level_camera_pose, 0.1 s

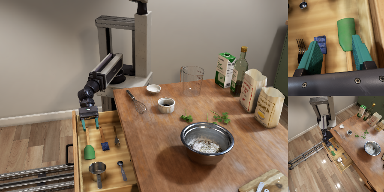R -270 896 1210, 21 60 -77, -96 0 -27, 54. Base. Camera 1009, 0 51 86, 100 0 0
R432724552521560423404500473054 B500500500

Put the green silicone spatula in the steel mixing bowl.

R432731552522558422404500473054
